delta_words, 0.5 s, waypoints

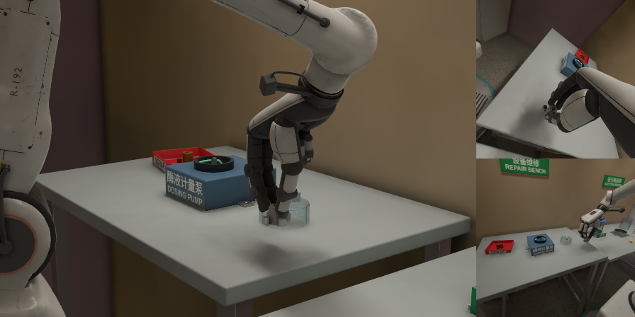R 58 325 1095, 0 100 0, -50 0 87, 13, tips 22 48 176, 33 81 177, 8 83 177, -14 59 80, -31 59 72. Camera 408, 0 23 97, 100 0 0

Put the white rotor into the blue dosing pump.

R left 32 up 52 away 93 tipaway 0 close 13t502535485i497484493m499483492r500502499l501500501
